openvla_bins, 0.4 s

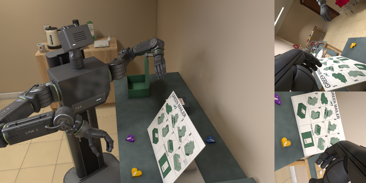R -134 232 830, 26 95 16, 84 -30 45, 30, tips 13 18 104, 17 60 105, 3 60 105, -10 61 102, -23 62 92. L 133 -89 1215, 28 94 19, 23 -26 94, 65, tips 13 -1 105, 18 -78 105, 3 -78 105, -11 -78 102, -23 -79 90. Base. Camera 1662, -3 -85 -53

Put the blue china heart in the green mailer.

128 128 128 128 128 128 94 128 128 128 128 128 128 128 128 128 128 128 128 128 128 128 184 159 104 138 87 141 205 128 128 128 128 128 128 128 128 128 128 128 128 128 128 128 128 128 128
